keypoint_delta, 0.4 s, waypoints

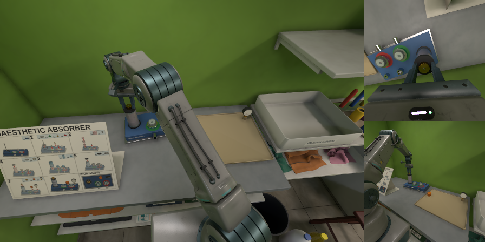R -256 542 602, -1 100 0, -100 -1 3, 35. Base. Camera 723, 0 73 68, 100 0 0

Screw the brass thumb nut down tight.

R500500501482499543520500455 B500500500
